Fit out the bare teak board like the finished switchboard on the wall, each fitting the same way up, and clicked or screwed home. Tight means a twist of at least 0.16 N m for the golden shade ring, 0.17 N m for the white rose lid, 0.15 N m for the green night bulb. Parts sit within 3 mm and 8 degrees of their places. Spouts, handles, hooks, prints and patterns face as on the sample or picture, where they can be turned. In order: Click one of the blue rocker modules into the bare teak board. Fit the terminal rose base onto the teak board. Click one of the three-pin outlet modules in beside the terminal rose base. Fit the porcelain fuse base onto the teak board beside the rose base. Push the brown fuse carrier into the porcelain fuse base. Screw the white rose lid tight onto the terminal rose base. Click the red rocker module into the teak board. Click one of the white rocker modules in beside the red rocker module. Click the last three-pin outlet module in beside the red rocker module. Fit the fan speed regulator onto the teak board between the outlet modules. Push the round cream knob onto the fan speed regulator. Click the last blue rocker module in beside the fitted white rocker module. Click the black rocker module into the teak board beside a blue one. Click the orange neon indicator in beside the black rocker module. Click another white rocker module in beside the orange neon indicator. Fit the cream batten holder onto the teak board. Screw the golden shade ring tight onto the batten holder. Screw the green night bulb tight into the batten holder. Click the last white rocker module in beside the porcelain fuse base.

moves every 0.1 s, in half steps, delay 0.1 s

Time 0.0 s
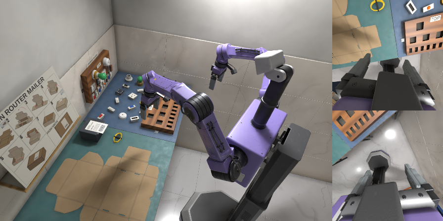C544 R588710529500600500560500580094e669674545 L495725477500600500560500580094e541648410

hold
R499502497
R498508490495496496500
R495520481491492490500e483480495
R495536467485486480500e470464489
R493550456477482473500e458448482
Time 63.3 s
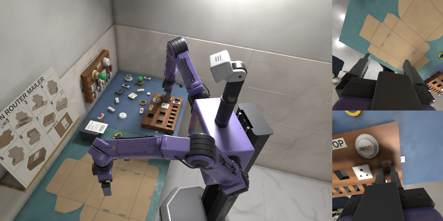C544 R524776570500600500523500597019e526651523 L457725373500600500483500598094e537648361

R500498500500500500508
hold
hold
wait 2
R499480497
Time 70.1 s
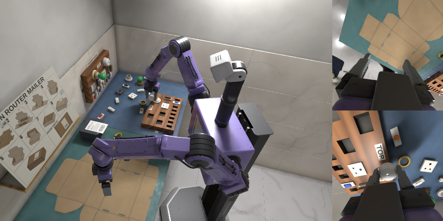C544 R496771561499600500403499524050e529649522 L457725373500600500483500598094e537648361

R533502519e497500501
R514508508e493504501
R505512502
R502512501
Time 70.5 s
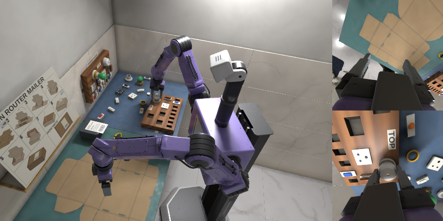C544 R504772565500600500401500514050e530648523 L457725373500600500483500598094e537648361

R500508500
R500506500
hold
hold
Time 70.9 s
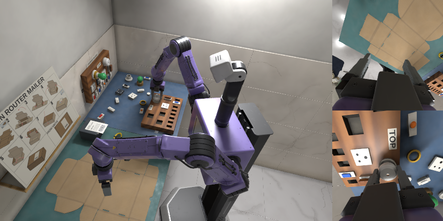C544 R504773565500600500401500514050e529649524 L457725373500600500483500598094e537648361

hold
R500502500
R501504498
R501508498
R501512498
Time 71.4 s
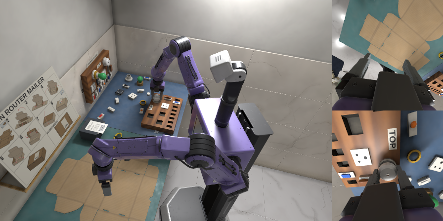C544 R504774565500600500401500514050e529650524 L457725373500600500483500598094e537648361

R502516501
R500516500
R500512500
R500506500
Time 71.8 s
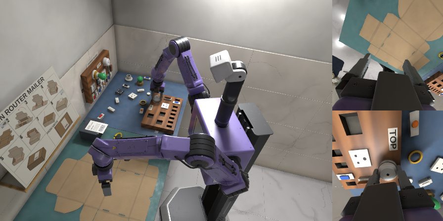C544 R504776565500600500401500514050e528651526 L457725373500600500483500598094e537648361

hold
hold
R500504500500516500500
R500504500500536500500
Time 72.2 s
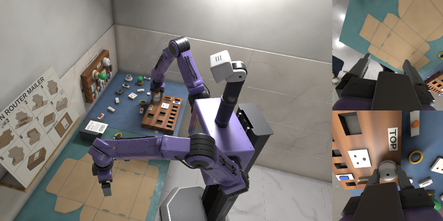C544 R504776565500600500401500514050e528651526 L457725373500600500483500598094e537648361

R500504500500574500500
R500504500500606500500
R500504500500632500500e452510466
R500504500500644500500
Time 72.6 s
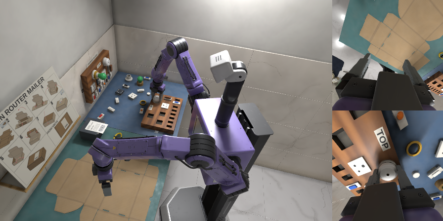C544 R504776565500600500415500552050e525651524 L457725373500600500483500598094e537648361

R500504500500648500500
R500504500500648500500
R500504500500648500500e449522462
R500504500500648500500
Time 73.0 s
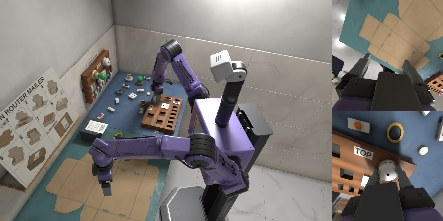C544 R504776565500600500478500598050e518653518 L457725373500600500483500598094e537648361

R500504500500648500500
R500504500500648500500
R500504500500648500500e460528467
R500504500500648500500
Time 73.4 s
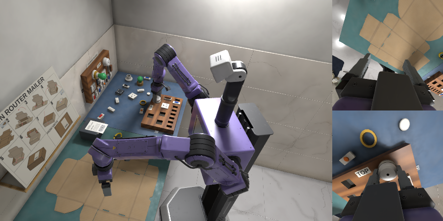C544 R504776565500600500556500583050e511656512 L457725373500600500483500598094e537648361

R500504500500648500500
R500504500500650500500
R500502500500650500500e471526476
R500502500500648500500
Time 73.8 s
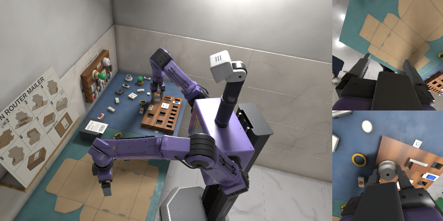C544 R504776565500600500599500516050e505660508 L457725373500600500483500598094e537648361

R500502500500648500500
R500502500500648500500e478524481
R500502500500648500500
R500502500500648500500
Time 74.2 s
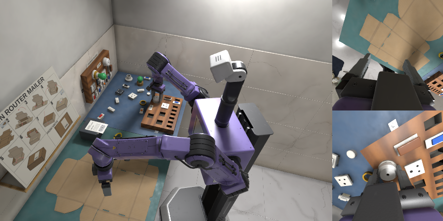C544 R504777565500600500580500440050e502664504 L457725373500600500483500598094e537648361

R500502500500648500500e484520487
R500502500500650500500
R500502500500650500500
R500502500500648500500e487516490
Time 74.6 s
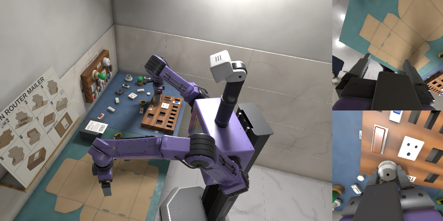C544 R504777565500600500511500401050e499667502 L457725373500600500483500598094e537648361

R500502500500648500500
R500502500500648500500e489516491
R500502500500648500500
R500502500500642500500e492512492
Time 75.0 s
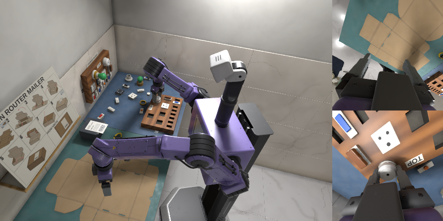C544 R504777565500600500435500424050e497669500 L457725373500600500483500598094e537648361

R500500500500604500500
hold
R500500500500524500500
hold
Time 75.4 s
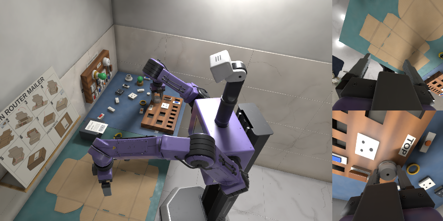C544 R504777565500600500405500469050e497670499 L457725373500600500483500598094e537648361

hold
hold
R500500500500500500511
hold
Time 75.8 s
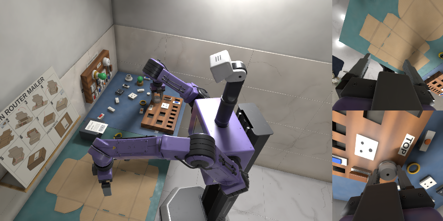C544 R504777565500600500405500470050e497670499 L457725373500600500483500598094e537648361

hold
hold
R500500500500492500500
R500500500500476500500
R500500500500446500500
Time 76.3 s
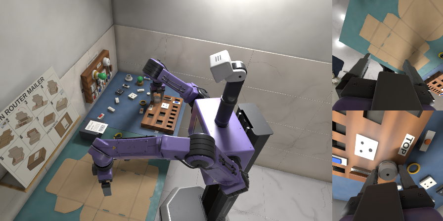C544 R504777565500600500405500470061e497670499 L457725373500600500483500598094e537648361

R500500500500410500500e503496503
R502500501500382500500
R502500501500366500500e505494504
R500500500500358500500
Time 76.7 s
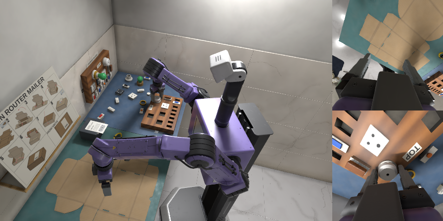C544 R504777565500600500424500435061e497669500 L457725373500600500483500598094e537648361

R501500498500356500500e507490505
R500500500500356500500
R500500500500356500500e509488508
R500500500500356500500
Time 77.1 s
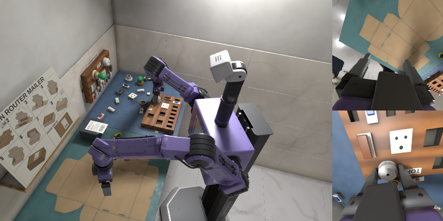C544 R504777565500600500493500400061e498668501 L457725373500600500483500598094e537648361

R500500500500356500500e511486509
R501500498500356500500
R501500498500356500500e512486512
R500500500498356499500
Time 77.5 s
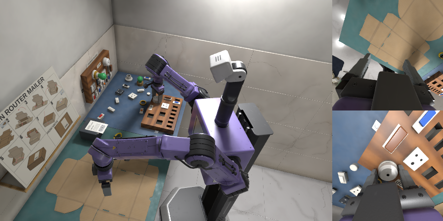C544 R504777565500600500559500419061e500665503 L457725373500600500483500598094e537648361

R500498500498356499500
R500498500500356500500e520482520
R500500500500356500500
R500500500500356500500
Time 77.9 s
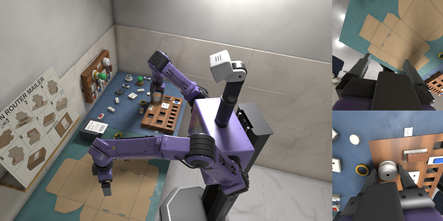C544 R504777565500600500600500496061e503662506 L457725373500600500483500598094e537648361

R500500500500354500500e526480525
R500500500500354500500
R500500500500356500500
R501500498500356500500
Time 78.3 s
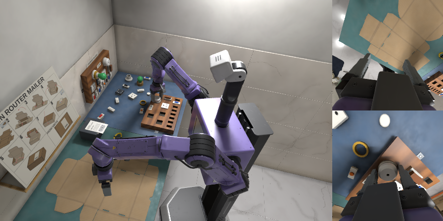C544 R504777565500600500579500561061e507659510 L457725373500600500483500598094e537648361

R501500498500356500500e536480529
R500500500500356500500
R500500500500356500500
R500498500500356500500
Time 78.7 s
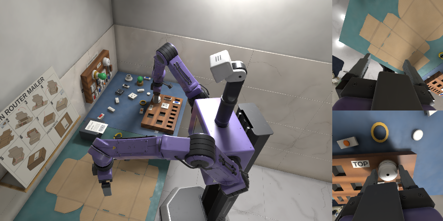C544 R504777565500600500501500600061e513655515 L457725373500600500483500598094e537648361

R500500500500356500500e544484534
R500500500500356500500
R500500500500356500500
R500500500500356500500
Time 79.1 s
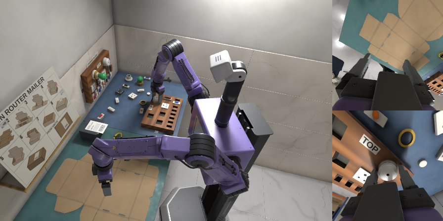C544 R504777565500600500429500570061e520653521 L457725373500600500483500598094e537648361

R500500500500356500500e547492533
R500500500500356500500
R500498500499358502500
R500500500499382502500
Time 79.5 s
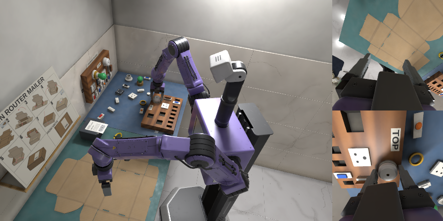C544 R504777565500600500400500498061e528652526 L457725373500600500483500598094e537648361

R500500500500424500500
hold
hold
hold
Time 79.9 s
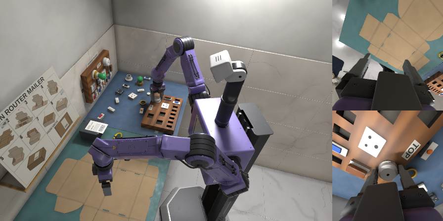C544 R504777565500600500415500448061e534652531 L457725373500600500483500598094e537648361

hold
R500498500500500500484
Re495498496
hold
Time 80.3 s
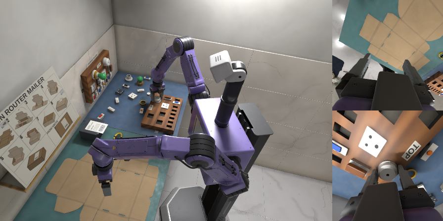C544 R504777565501600500415500447051e534652530 L457725373500600500483500598094e537648361

hold
R500500500500502500493
R500502500500516500500
R500504500500536500500
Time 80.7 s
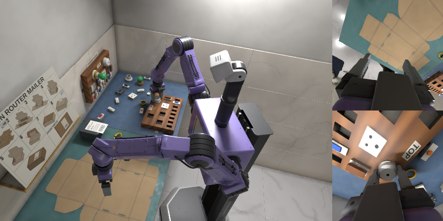C544 R504777565501600500415500447051e533651530 L457725373500600500483500598094e537648361

R500504500502572501500
R500504500500606500500
R500504500500630500500e452504466
R500504500500640500500
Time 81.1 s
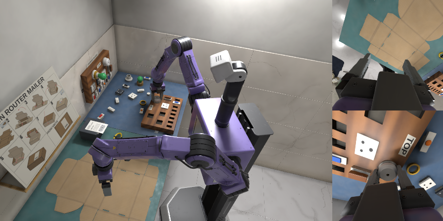C544 R504777565500600500403500476051e530651528 L457725373500600500483500598094e537648361

R500504500501644498500
R500504500501644498500
R500504500501646498500
R500504500501646498500e449516462
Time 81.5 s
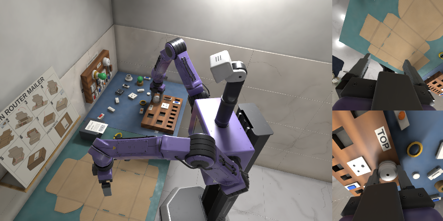C544 R504777565500600500414500551051e523652522 L457725373500600500483500598094e537648361

R500504500501646498500
R500504500501646498500
R500504500501646498500e451522461
R500504500501646498500
